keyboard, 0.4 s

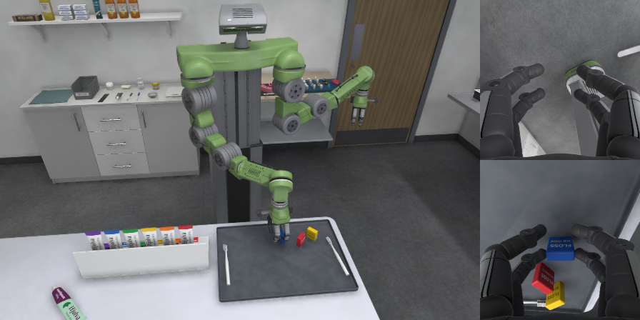R 133 957 934, 0 100 0, -23 0 97, 30, tips 19 -24 146, 18 22 146, -18 27 146, -18 -26 147. L 613 819 1620, 0 100 0, -26 0 -96, 40, tips 18 28 147, 18 -28 147, -18 -28 146, -18 28 147. Base. Camera 1005, -1 55 84, 100 1 0

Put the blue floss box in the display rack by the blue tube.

R> a1 r16 z5 middle 0 -1 0
